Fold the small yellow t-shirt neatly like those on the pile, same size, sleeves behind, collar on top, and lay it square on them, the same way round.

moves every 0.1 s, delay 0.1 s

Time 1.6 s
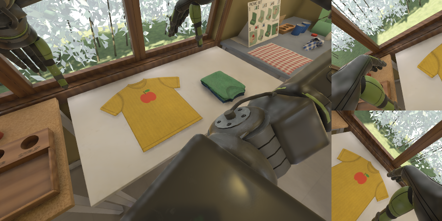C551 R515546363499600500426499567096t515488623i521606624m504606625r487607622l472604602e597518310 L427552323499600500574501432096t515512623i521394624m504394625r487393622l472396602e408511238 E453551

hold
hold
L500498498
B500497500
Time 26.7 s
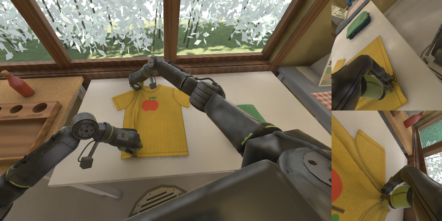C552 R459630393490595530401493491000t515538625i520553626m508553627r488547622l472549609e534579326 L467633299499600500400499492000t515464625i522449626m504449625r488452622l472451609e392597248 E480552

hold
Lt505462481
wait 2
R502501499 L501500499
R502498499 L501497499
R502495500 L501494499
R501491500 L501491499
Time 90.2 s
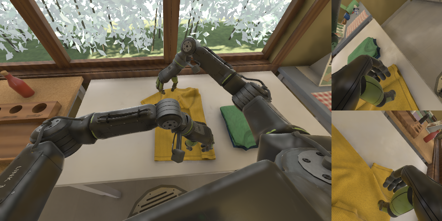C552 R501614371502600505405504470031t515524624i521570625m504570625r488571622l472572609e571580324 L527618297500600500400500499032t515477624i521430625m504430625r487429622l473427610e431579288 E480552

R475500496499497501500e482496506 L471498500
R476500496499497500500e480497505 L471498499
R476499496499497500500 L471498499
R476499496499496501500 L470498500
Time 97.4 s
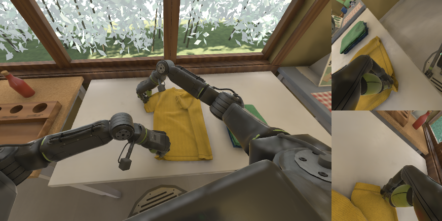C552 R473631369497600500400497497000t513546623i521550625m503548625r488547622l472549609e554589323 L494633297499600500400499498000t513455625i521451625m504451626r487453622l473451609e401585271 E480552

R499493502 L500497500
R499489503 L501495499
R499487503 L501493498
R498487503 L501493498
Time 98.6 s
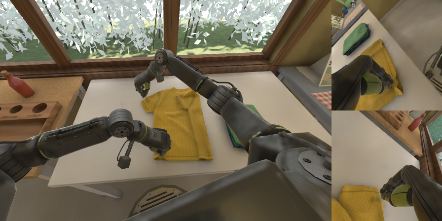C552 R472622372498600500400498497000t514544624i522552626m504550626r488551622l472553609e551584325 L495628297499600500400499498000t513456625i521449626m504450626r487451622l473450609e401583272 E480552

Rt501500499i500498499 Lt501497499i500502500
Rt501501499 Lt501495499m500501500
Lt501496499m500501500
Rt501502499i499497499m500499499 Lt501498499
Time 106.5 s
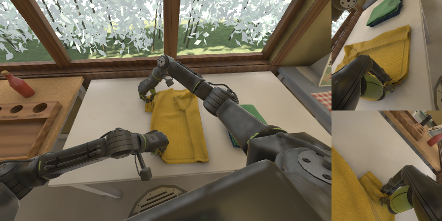C552 R476631369497600499406497467002t514532624i521549625m504548625r487547622l472549609e548585325 L494633299502600501418502443001t514464625i520449626m504448625r487453622l472451609e401593264 E480552

hold
hold
Lm500507497
Rt503522492i499489495
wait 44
R499500499 L499501498500501500500
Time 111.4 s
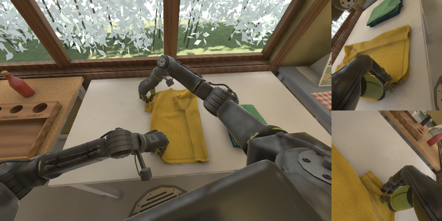C552 R476631370497600499406497467000t515537624i521552626m503551625r487547622l472549609e548585325 L494633300502600501418502443001t515464625i522449626m504448626r487453622l472451609e401593264 E480552

R497495499 L499500498500502501500
R496491500 L499499499499502501500
R496489500501501499500 L499497498499502501500t502475491
R496489499 L500496498500502500500
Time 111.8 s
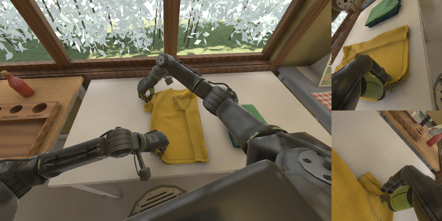C552 R475629369498600499406497467000t515537624i521552626m503551625r487547622l472549609e547584325 L494633299501600500417501445001t515464625i522449626m504448626r487453622l472451609e401592264 E480552

R496489499 L500496498500503500500i497513494
R496488500500501499500 L500495499500503501500i497514494
R497488500 L500495499500502501500t503475490
R497489500 L500496499500502500500
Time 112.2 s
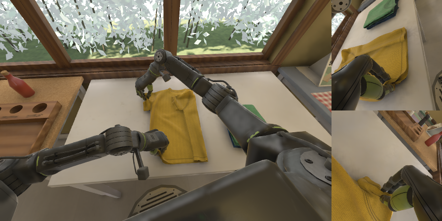C552 R473625370499600500405499469000t515537624i521552626m503551625r487547622l472549609e546582326 L494631299500600500415500448001t514463625i519448626m504448626r487453622l472451609e400591265 E480552

R498489500500501500500 L500496499500503500500
R502488500500502500500 L500496499500504500500
R507488500500503500500 L501497498500505500500
R509487499500503500500 L501497499500505500500
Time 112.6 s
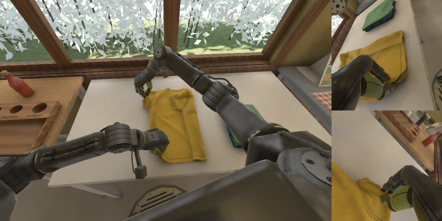C552 R474620370499600500404499471000t515537624i521552626m503551625r487547622l472549609e546581327 L494630298500600500412500453001t514463625i519448626m504448626r487453622l472451609e400589266 E480552

R509487499500503499500 L502497499500505500500
R509487499500503499500 L502497499500505500500
R509487499500503500500 L501497498500506500500
R509487499500503500500 L501497498500506500500
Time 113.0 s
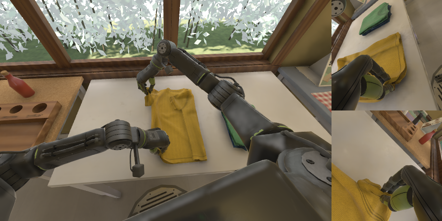C552 R478615370500600500403500475000t515537624i521552626m503551625r487547622l472549609e551580327 L495629298500600499408500460001t514463625i519448626m504448626r487453622l472451609e400588268 E480552

R509487499500503500500 L501497499500505500500
R509487499500503500500 L501497499501505500500
R510488499500503500500 L501497499500506500500
R513490499500504501500 L502497498500506501500
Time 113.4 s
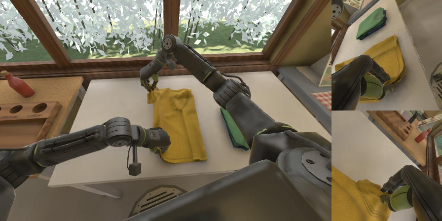C552 R482610370500600500402500480000t515537624i521552626m503551625r487547622l472549609e556579327 L495628298500600500405500468000t514463625i519448626m504448626r487453622l472451609e400586269 E480552

R516493499500505502500 L503498498500507502500
R518494500500506503500 L504498499499507503500
R518494500499506503500 L504498499499507503500
R518494500499506503500 L503498499500508503500
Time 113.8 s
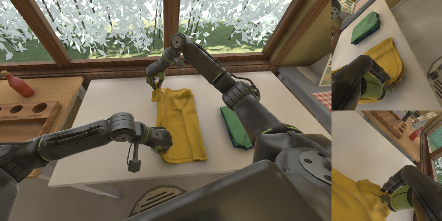C552 R489607370496600500401496488000t515537624i521552626m503551625r487547622l472549609e563580326 L496627298496600499403496478000t514463625i519448626m504448626r487453622l472451609e402584272 E480552

R518494499500506502500 L503498499500508503500
R517493499500506502500 L503498498500507503500
R516495499499505503500 L503498498500507502500
R509496499 L502498498500504501500
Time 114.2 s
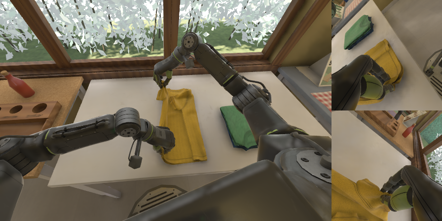C552 R496605370492600499400492497000t515537624i521552626m503551625r487547622l472549609e572581323 L497627298492600499401492489000t514463625i519448626m504448626r487453622l472451609e405581276 E480552

R503498499500501500500 L500499499
hold
hold
hold
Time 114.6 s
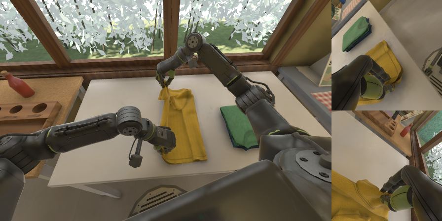C552 R498604370491600499400491499000t515537624i521552626m503551625r487547622l472549609e574582322 L498627298491600499401491491000t514463625i519448626m504448626r487453622l472451609e406581277 E480552

hold
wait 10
R498497499 L499499499
R497494499501499499500 L498498498
R496492499501499498500
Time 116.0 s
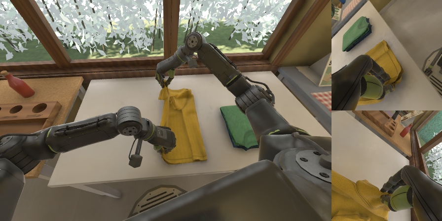C552 R498604370491600499400491499000t515537624i521552626m503551625r487547622l472549609e574582322 L498627298491600499401491491000t514463625i519448626m504448626r487453622l472451609e406581277 E480552

R495492499500499498500 L498498498
R495491499500499498500 L497497498
R495490499500500497500e495491505 L497497498
R495489499500500497500e494490506 L498497497
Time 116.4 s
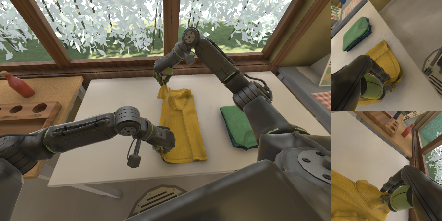C552 R496600370495600500400495497000t515537624i521552626m503551625r487547622l472549609e572580324 L497626298491600499401491491000t514463625i519448626m504448626r487453622l472451609e405581276 E480552

R495489499501499498500 L498497497
R495490499501499498500 L497498497
R495491499500499498500 L498498497
R495492499500499498500 L498498498
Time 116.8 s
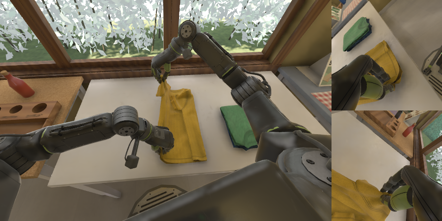C552 R494596370498600500400498496000t515537624i521552626m503551625r487547622l472549609e569576326 L496625297491600500401491491000t514463625i519447626m504448626r487453622l472451609e404580276 E480552

R496494499
L499499498
hold
hold
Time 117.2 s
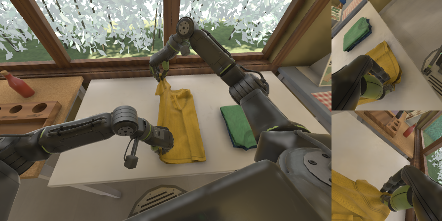C552 R493595370500600500400500495000t515537624i521552626m503551625r487547622l472549609e567574327 L496625297491600500401491491000t514463625i519447626m504448626r487453622l472451609e404580276 E480552

hold
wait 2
R498500499 L499500499
R496502498500500501500 L498500499
R494504498500499501500 L497501499
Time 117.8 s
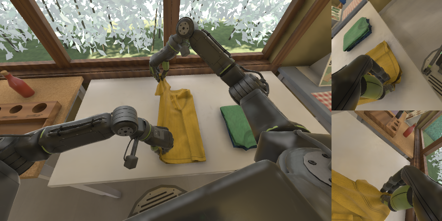C552 R492595370499600500400499495000t515537624i521552626m503551625r487547622l472549609e567574327 L495625297491600499401491491000t514463625i519447626m504448626r487453622l472451609e404580275 E480552

R493504498500499502500 L497502499500499499500
R493506498500499502500 L497502499
R492506497500499502500 L496502499500499499500
R492506497500499502500 L496502499
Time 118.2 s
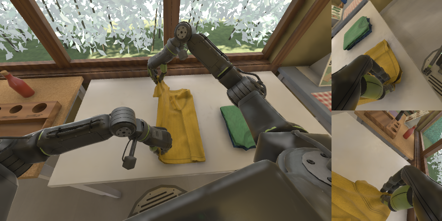C552 R490598370497600500400497494000t515537624i521552626m503551625r487547622l472549609e566576327 L494626297492600499401492490000t514463625i519447626m504448626r487453622l472451609e403581274 E480552

R492506498501499503500 L497502500500499499500
R493506498 L497502500
R493505498500499502500 L497502499501499499500
R494504498 L497501499
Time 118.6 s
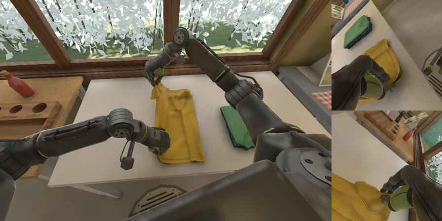C552 R486601370493600500401493492000t515537624i521552626m503551625r487547622l472549609e565579326 L493627297493600499401493489000t514463625i519447626m504448626r487453622l472451609e401581273 E480552

R495503498500500501500 L498501499500500499500
R497501498500500501500
hold
R500499499
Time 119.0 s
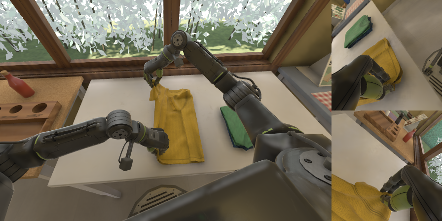C552 R485603369491600500401491492000t515537624i521552626m503551625r487547622l472549609e564580326 L493628297495600499401494489000t514463625i519447626m504448626r487453622l472451609e400582271 E480552

hold
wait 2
R507498499500501501500 L501498499500501500500
R515498500500503501500 L502498499500503500500
R518498500499504502500 L503498499500504500500
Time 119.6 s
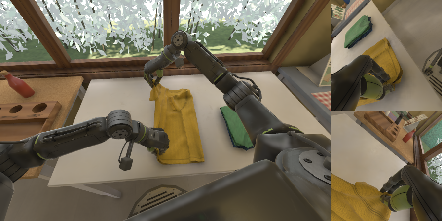C552 R486603369491600500401491492000t515537624i521552626m503551625r487547622l472549609e565580325 L493628297495600499401494489000t514463625i519447626m504448626r487453622l472451609e401582272 E480552

R518498500499503502500 L504498499500504500500
R518498499500503501500 L503499499500504500500
R517498499500503501500 L502499498500504500500
R517498500499503502500 L502498498500504500500
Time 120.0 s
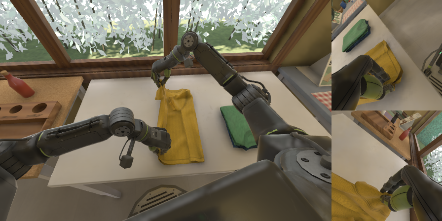C552 R494602370488599499401488498000t515538624i521552626m503551625r487547622l472549609e572582323 L494627297494600499400494495000t515463625i519447626m504448626r487453622l472451609e402582273 E480552

R517499500499504502500 L503498499500504500500
R516501500500504502500 L503499499500504500500
R515505499499503502500 L502500499500504500500
R515506499499503502500 L502500499500504499500
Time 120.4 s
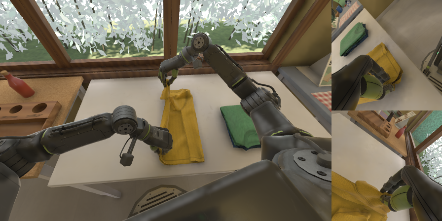C552 R501603370485599499401485503000t515538624i521552626m503551625r487547622l472549609e579583320 L496627297494600500400494502000t515463625i519447626m504448626r487453622l472451609e404581275 E480552

R514507499499503502500 L502499499500504499500
R514506499500503502500 L502499499500504500500
R515506499500503502500 L502500499500504500500
R515507499499504502500 L502500498500504500500
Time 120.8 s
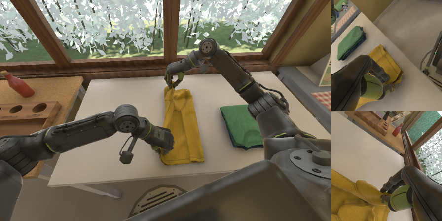C552 R507606370482598498402482508000t515538624i521552626m503551625r487547622l472549609e585585316 L496627297495600500400495507000t515463625i519447626m504448626r487453622l472451609e405581276 E480552

R514507499499504502500e513500492 L502500498500504500500
R512509499499503501500 L501500499500504500500
R509511499499503501500 L500500499499503500500
R504507499
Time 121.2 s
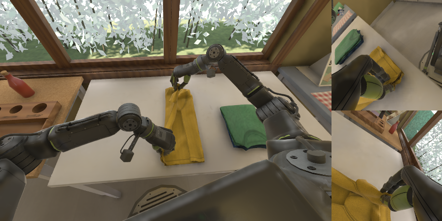C552 R514610370479598498403480514000t515538624i521552626m503551625r487547622l472549609e590586312 L497628297495600500401495514000t515463625i519447626m504448626r487453622l472451609e406582277 E480552

R501501499 L500499499
hold
hold
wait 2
R493494499501498499500 L498499499501499500500
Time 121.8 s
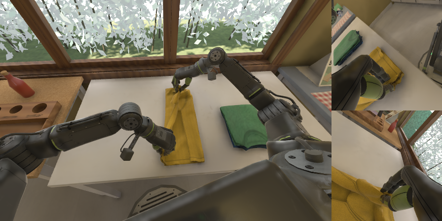C552 R515612370478598498403479515000t514538624i521552626m503551625r487547622l472549609e591586311 L498628297495600499401495515000t515463625i519447626m504448626r487453622l472451609e407582277 E480552

R486489499501497498500 L496499499501497500500
R482486498501497498500 L494499499500496500500
R483487498501496498500 L494499499500495500500
R484487498501496498500 L495499499500495500500
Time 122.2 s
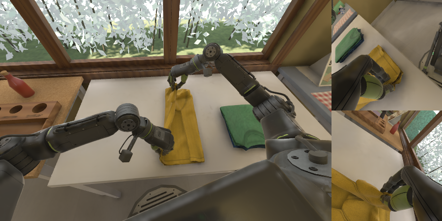C552 R509608370481598499402481511000t515538624i521552626m503551625r487547622l472549609e588585314 L496628297495600499401495511000t515463625i519447626m504448626r487453622l472451609e405582276 E480552

R484487499501497498500 L496498499500496500500
R484487499501497498500 L496498499500496500500e496496499
R484488499501496498500 L495499499501496500500
R483494498501496498500 L495500499501496500500
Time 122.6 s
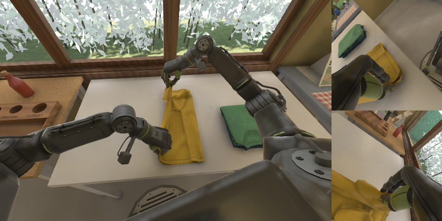C552 R503603370484599499401484505000t515538624i521552626m503551625r487547622l472549609e582583318 L494627297495600499400495504000t515463625i519447626m504448626r487453622l472451609e403581275 E480552

R482500498501496497500 L495500498500496500500
R483503498501496497500 L494501498500496500500
R483504499501497497500 L494501498500496500500
R483503499501497497500 L494501498500497500500
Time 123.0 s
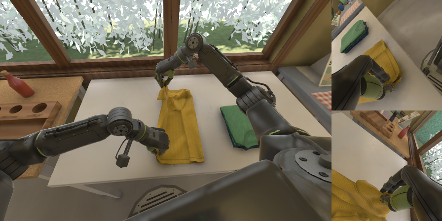C552 R496604370488599499401488499000t515538624i521552626m503551625r487547622l472549609e575582322 L492628297495600499400495497000t515463625i519447626m504448626r487453622l472451609e401581273 E480552

R483504498501496497500 L495500498500497500500
R486505498501497498500 L496500498500497500500
R490506498 L496501498501498500500
R492506498500499499500 L497501498501498500500
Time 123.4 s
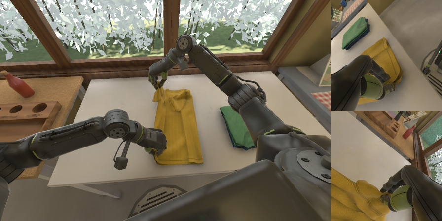C552 R489606370492600500400492495000t515538624i521552626m503551625r487547622l472549609e568582324 L490629297495600499400495493000t515463625i519447626m504448626r487453622l472451609e399581271 E480552

R492507498500499499500 L497501498500498500500
R491506499501499499500 L497500498
R491507499501499499500 L497500499500499500500
R491506498500499499500 L497500499500498500500
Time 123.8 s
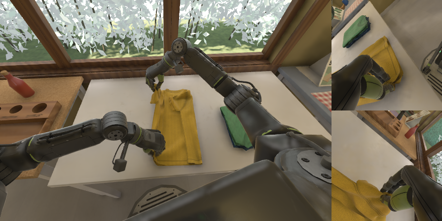C552 R486610370493600500400493493000t515538624i521552626m503551625r487547622l472549609e565583324 L489629296495600499401495491000t515463625i519447626m504448626r487453622l472451609e398582269 E480552

R491506498500499499500 L497501498500498500500
R495503499 L498500498
hold
hold
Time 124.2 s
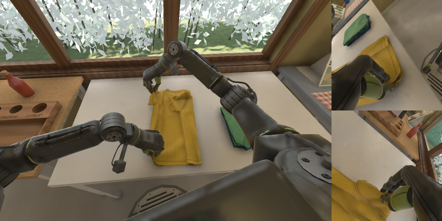C552 R483612370495600500400495492000t515538624i521552626m503551625r487547622l472549609e562583325 L488630296495600499401495489000t515463625i519447626m504448626r487453622l472451609e397582268 E480552

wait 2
R506498499500501501500 L501499500500502502500
R513496499500502502500 L503498500500504503500
R516495500499503503500 L504498499499504504500
R516495500499503503500 L504498499499504504500
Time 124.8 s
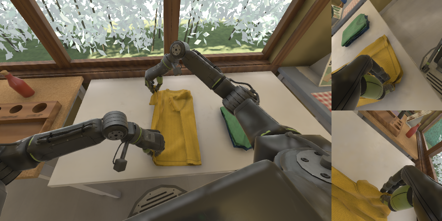C552 R486612370493600500400493494000t515538624i521552626m503551625r487547622l472549609e565584324 L489629296492600499401492492000t515463625i519447626m504448626r487453622l472451609e398581270 E480552

R516496500500503503500 L504498499500505504500
R515496500500503503500 L503498499500505503500
R513500499499503502500 L503498499499504503500
R512502499499503502500 L502499499499503503500
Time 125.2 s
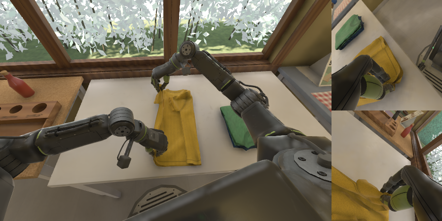C552 R493610370488599499401488498000t515538624i521552626m503551625r487547622l472549609e572585321 L490629296486599499401486499000t515463625i519447626m504448626r487453622l472451609e402579274 E480552

R512504499499503502500 L502499499499503503500
R512504499500504502500 L501499499499503504500
R512503499500504502500 L502499499499504504500
R513503499499503502500 L502499499499504503500
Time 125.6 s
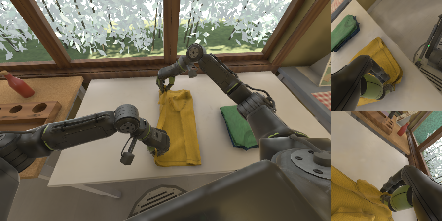C552 R498612370485599499401485504000t515538624i521552626m503551625r487547622l472549609e577587318 L491629296481598498402481504000t515463625i519447626m504448626r487453622l472451609e405578277 E480552

R512503499499503502500e512500494 L502499499500503503500
R511504499499503502500 L501499499500503503500
R510505499499503502500 L501499499499503503500
R510505499500503502500 L502499499499503503500
